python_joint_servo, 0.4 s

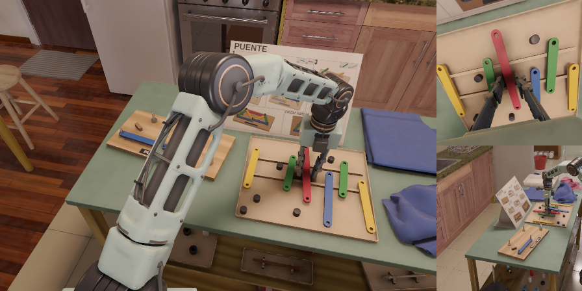R joints 27 48 -28 78 24 60 -49, 454 -411 37, 0 0 -100, -17 -99 0, 32. Torso joints 270. Base. Camera -128 -148 748, 69 0 -72, 0 -100 0
arm.servo_j([0.473, 0.833, -0.486, 1.362, 0.411, 1.045, -0.861])
arm.gripper.move(0.032)
torso.move(0.270)
base.move(0.000, 0.000, 0.000)

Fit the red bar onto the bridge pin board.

arm.gripper.move(0.000)
